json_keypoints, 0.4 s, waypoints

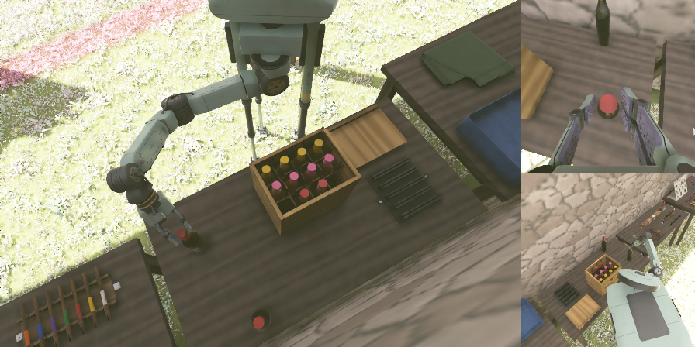R 819 -229 983, 38 41 -83, 74 -68 0, 42. Base. Camera 960 98 1860, -38 -10 -92, -12 99 -6
{"arm": {"points": [774.0, -279.0, 1082.4, 796.4, -208.5, 983.0, 842.0, -250.4, 982.8]}, "base": [0.0, 0.0, 0.000]}

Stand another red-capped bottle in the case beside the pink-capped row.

{"arm": {"points": [773.6, -278.6, 1072.6, 796.2, -208.1, 973.2, 841.7, -250.0, 973.0]}, "base": [0.0, -0.1, 0.000]}
